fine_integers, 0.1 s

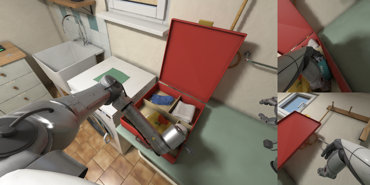R 680 -319 296, 75 15 -64, 63 13 77, 39, tips 14 23 134, 25 78 135, 6 79 135, -11 79 131. L 510 -32 49, 0 1 -100, -98 22 0, 75, tips 11 -7 134, 25 -97 135, 7 -98 135, -12 -98 131. Base. Head 26 46. Camera 128 33 761, 62 30 -72, 44 -90 0
67984,-31858,29599,15504,18933,8819,3932,1404,2297,13400,2483,7834,13518,621,7862,13492,-1139,7924,13142,50973,-3166,4866,-19636,24477,71,7500,1138,-659,13398,2468,-9734,13549,669,-9824,13485,-1180,-9842,13104,0,0,0,4502,8000

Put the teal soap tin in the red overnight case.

67983,-31850,29622,15499,18932,8822,3947,1399,2279,13400,2481,7836,13516,620,7865,13488,-1137,7927,13138,50988,-3084,4080,-19642,24476,52,6005,1138,-2660,13297,2387,-8634,13575,653,-9381,13525,-1199,-9554,13107,-2,2,5,4504,7999
